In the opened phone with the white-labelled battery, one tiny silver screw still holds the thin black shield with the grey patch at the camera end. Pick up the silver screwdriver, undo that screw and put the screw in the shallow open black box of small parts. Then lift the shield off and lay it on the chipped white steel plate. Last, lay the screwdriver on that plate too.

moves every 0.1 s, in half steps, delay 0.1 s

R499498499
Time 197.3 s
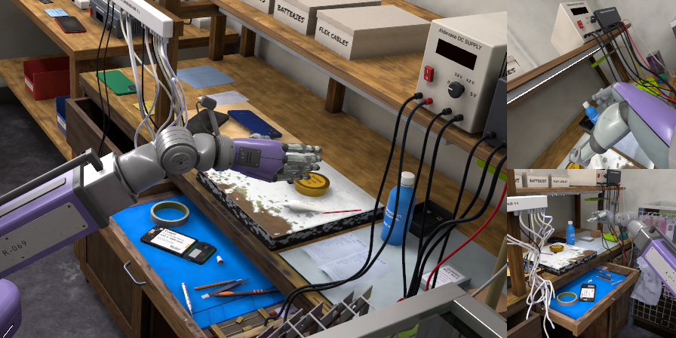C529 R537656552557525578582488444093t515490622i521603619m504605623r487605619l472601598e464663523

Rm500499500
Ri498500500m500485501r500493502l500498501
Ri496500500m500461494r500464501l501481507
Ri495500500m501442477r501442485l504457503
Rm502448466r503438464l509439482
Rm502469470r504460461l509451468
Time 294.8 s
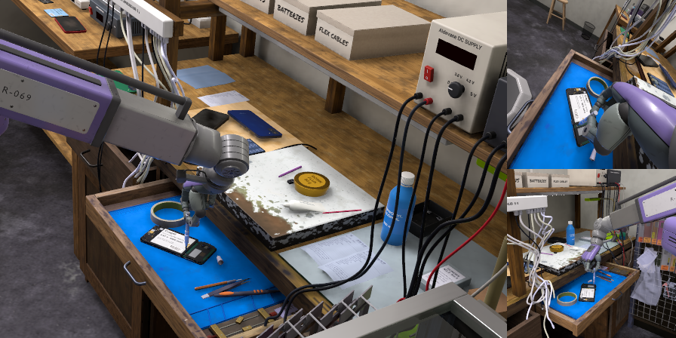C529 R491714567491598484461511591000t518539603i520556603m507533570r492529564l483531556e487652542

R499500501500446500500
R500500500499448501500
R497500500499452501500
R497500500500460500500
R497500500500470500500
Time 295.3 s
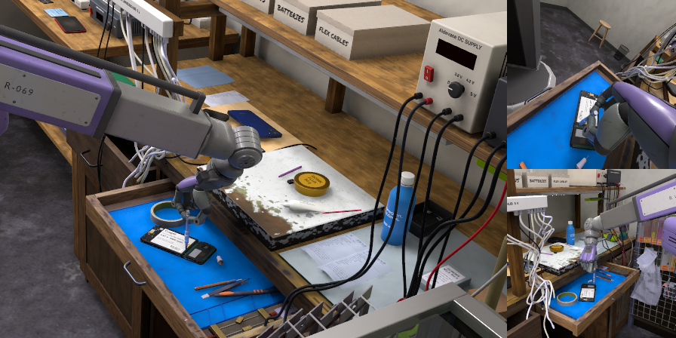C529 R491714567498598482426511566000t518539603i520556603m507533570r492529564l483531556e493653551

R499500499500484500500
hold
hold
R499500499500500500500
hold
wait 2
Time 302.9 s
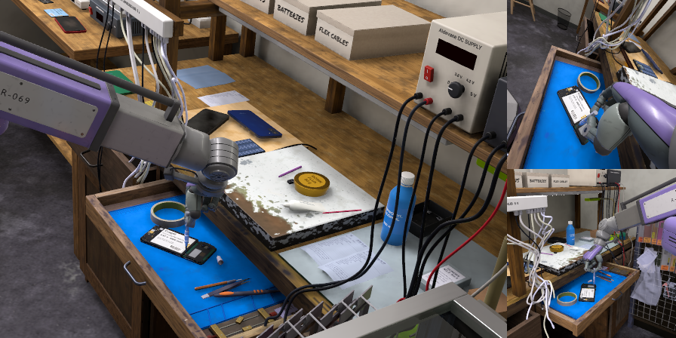C529 R491714567487598487486511598000t518539603i520556603m507533570r492529564l483531556e483652539

R499500499500482500500
hold
R500500500500498500500
hold
R499500499
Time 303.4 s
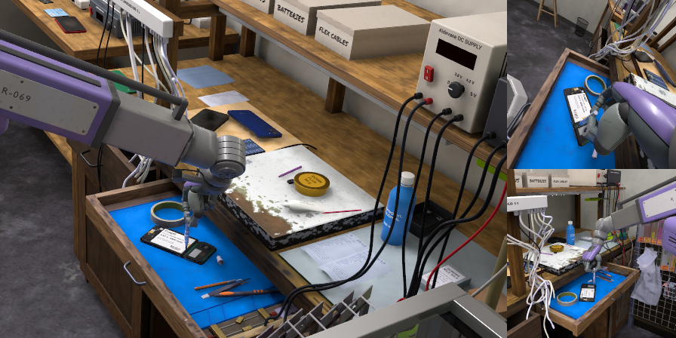C529 R491714567489598486472511595000t518539603i520556603m507533570r492529564l483531556e486652541

hold
R499502499500494500500
R500502500500486500500
R500502500500476500500
R499502499500466500500
R499502499500460500500
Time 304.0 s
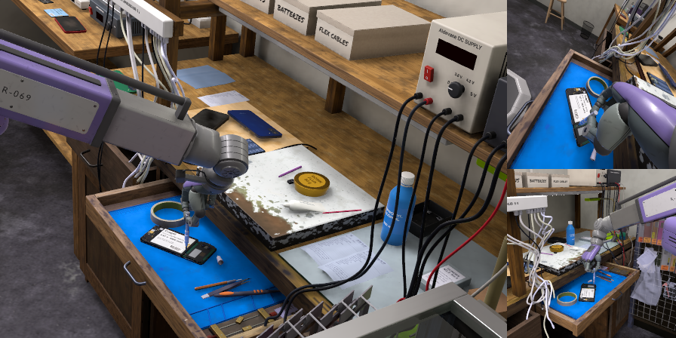C529 R491714567490598485464511593000t518539603i520556603m507533570r492529564l483531556e488653543

R499502501500458500500
R500502500500456500500
R499502499500456500500
R499502499499458501500
R499502499499458501500
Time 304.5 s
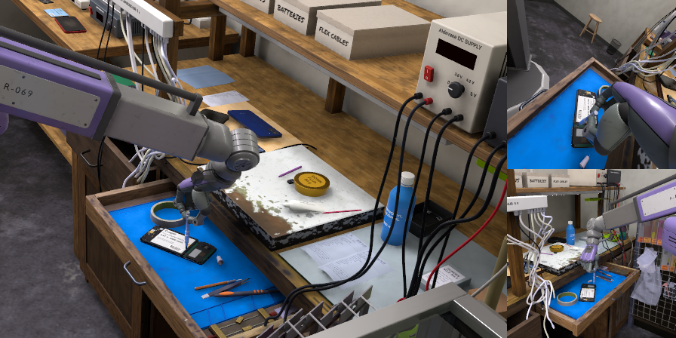C529 R491714567496598482433511574000t518539603i520556603m507533570r492529564l483531556e492653549

R499502499500458500500
R497502500500458500500
R497502500500458500500
R499502499500458500500
R499502499500460500500
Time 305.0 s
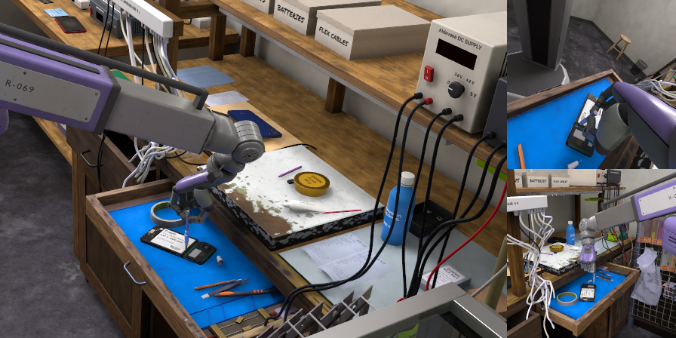C529 R491714567503598482411511545000t518539603i520556603m507533570r492529564l483531556e495653557

R499502499500458500500
R499502499500458500500
R499502499500458500500
R499502499500458500500
R499502499500458500500
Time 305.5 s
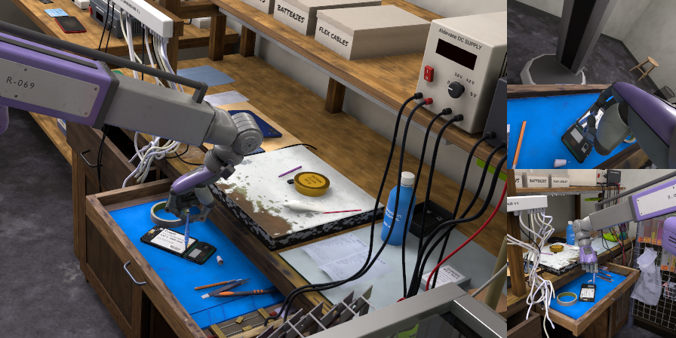C529 R491714567509598484401511511000t518539603i520556603m507533570r492529564l483531556e494653565

R499502499499458499500
R497502497499460499500
R497502497500466500500
R500502497500476500500
R500502497500486500500
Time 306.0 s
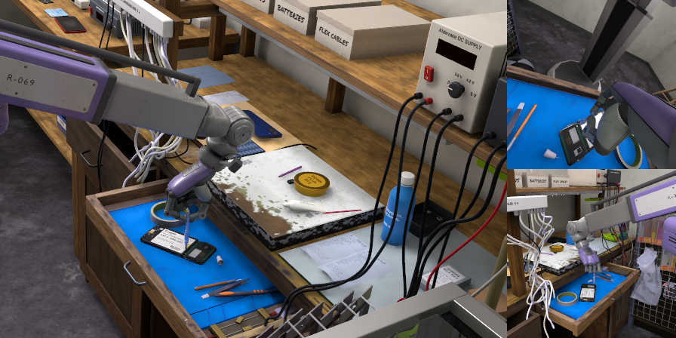C529 R491714567514598488403511478000t518539603i520556603m507533570r492529564l483531556e490653571

hold
hold
hold
R499494499
R499488499500504500500
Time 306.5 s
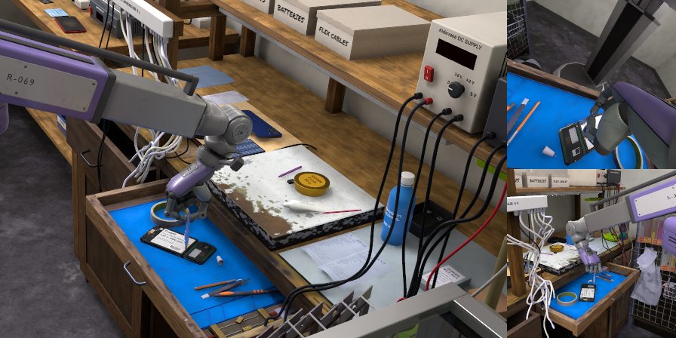C529 R491714567514598489405511472000t518539603i520556603m507533570r492529564l483531556e489653572

R499488499500520500500
R501492499500542500500
R501496499500572500500
R503496500500592500500
R503498500500604500500
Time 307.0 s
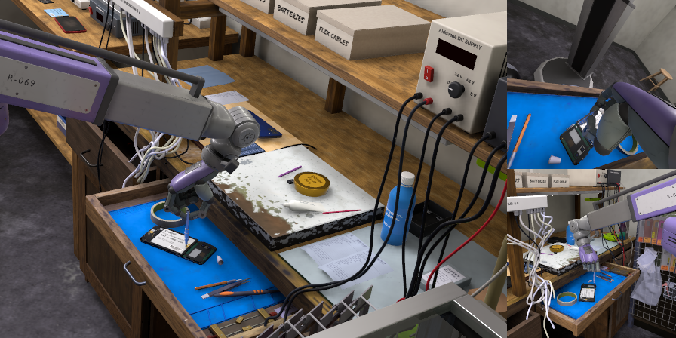C529 R491712567509598484401511508000t518539603i520556603m507533570r492529564l483531556e492652567

R503498497501606499500
R503498497501606499500
R501498496501606499500
R501498496501606499500
R500498494501606499500
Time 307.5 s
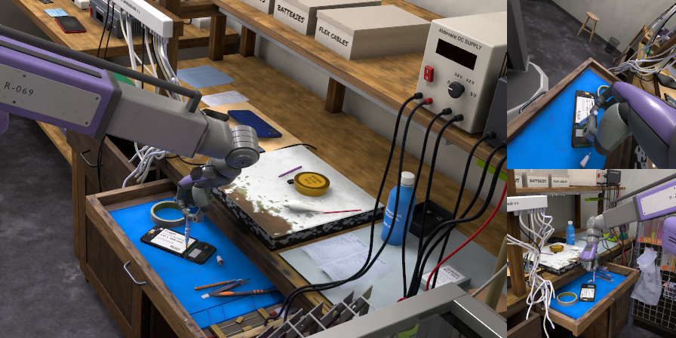C529 R491712567493598482446511583000t518539603i520556603m507533570r492529564l483531556e492651548

R500498494501608499500
R500498494501606499500
R499498493501606499500
R497498494501606499500
R497498494499606499500
